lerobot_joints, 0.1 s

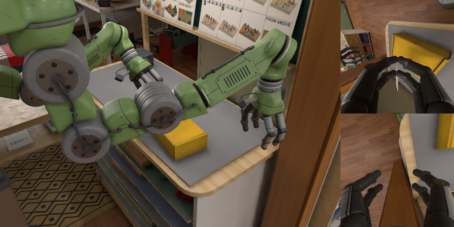R joints 24 8 80 28 66 -154 -29, 523 -396 185, 0 0 -100, 33 94 0, 69, tips 18 -43 147, 18 42 147, -18 43 147, -18 -43 147. L joints -11 -36 83 71 80 -117 -28, 448 -40 185, 14 -69 -71, 6 72 -69, 0, tips 18 7 146, 18 -6 146, -18 -9 146, -18 5 146. Torso joints 671. Base. Camera -107 -735 718, 54 62 -56, 74 -67 -2
{"right_j1.pos": 24.1, "right_j2.pos": 7.5, "right_j3.pos": 80.0, "right_j4.pos": 27.9, "right_j5.pos": 65.5, "right_j6.pos": -154.4, "right_j7.pos": -29.1, "right_grip.pos": 55, "right_thumb_x.pos": 18.5, "right_thumb_y.pos": -42.7, "right_thumb_z.pos": 146.6, "right_index_x.pos": 18.4, "right_index_y.pos": 42.4, "right_index_z.pos": 147.0, "right_middle_x.pos": -18.4, "right_middle_y.pos": 43.0, "right_middle_z.pos": 146.7, "right_ring_x.pos": -18.4, "right_ring_y.pos": -42.6, "right_ring_z.pos": 146.7, "left_j1.pos": -10.8, "left_j2.pos": -35.7, "left_j3.pos": 82.9, "left_j4.pos": 70.6, "left_j5.pos": 80.3, "left_j6.pos": -117.0, "left_j7.pos": -27.8, "left_grip.pos": 0, "left_thumb_x.pos": 18.2, "left_thumb_y.pos": 7.0, "left_thumb_z.pos": 146.0, "left_index_x.pos": 18.4, "left_index_y.pos": -5.9, "left_index_z.pos": 146.4, "left_middle_x.pos": -18.4, "left_middle_y.pos": -8.5, "left_middle_z.pos": 146.1, "left_ring_x.pos": -18.4, "left_ring_y.pos": 4.7, "left_ring_z.pos": 146.2, "t1.pos": 670.6, "forward.pos": 0.0, "left.pos": 0.0, "turn_left.pos": 0.0}

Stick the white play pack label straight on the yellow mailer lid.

{"right_j1.pos": 24.1, "right_j2.pos": 7.6, "right_j3.pos": 80.0, "right_j4.pos": 27.8, "right_j5.pos": 65.5, "right_j6.pos": -154.4, "right_j7.pos": -29.0, "right_grip.pos": 55, "right_thumb_x.pos": 18.5, "right_thumb_y.pos": -42.6, "right_thumb_z.pos": 146.6, "right_index_x.pos": 18.4, "right_index_y.pos": 41.6, "right_index_z.pos": 147.2, "right_middle_x.pos": -18.4, "right_middle_y.pos": 42.7, "right_middle_z.pos": 146.7, "right_ring_x.pos": -18.4, "right_ring_y.pos": -43.3, "right_ring_z.pos": 146.4, "left_j1.pos": -13.3, "left_j2.pos": -36.1, "left_j3.pos": 80.9, "left_j4.pos": 72.2, "left_j5.pos": 81.8, "left_j6.pos": -114.6, "left_j7.pos": -32.2, "left_grip.pos": 0, "left_thumb_x.pos": 18.2, "left_thumb_y.pos": 4.5, "left_thumb_z.pos": 144.3, "left_index_x.pos": 18.4, "left_index_y.pos": -2.0, "left_index_z.pos": 144.8, "left_middle_x.pos": -18.4, "left_middle_y.pos": -4.5, "left_middle_z.pos": 144.5, "left_ring_x.pos": -18.4, "left_ring_y.pos": 1.0, "left_ring_z.pos": 144.8, "t1.pos": 670.6, "forward.pos": -0.1, "left.pos": 0.0, "turn_left.pos": 0.0}
